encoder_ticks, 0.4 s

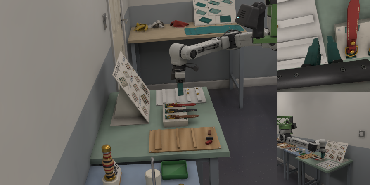R joints 58 77 -93 115 77 -92 44, 817 -64 69, 0 0 -100, -22 97 0, 20. Torso joints 356. Base. Camera 489 1775 805, 27 -89 -36, -96 -26 -9
2708,2929,986,3357,2928,999,2551,20,356,0,0,2048

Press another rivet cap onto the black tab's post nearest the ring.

2815,2934,975,3314,2929,1019,2406,20,356,0,0,2048
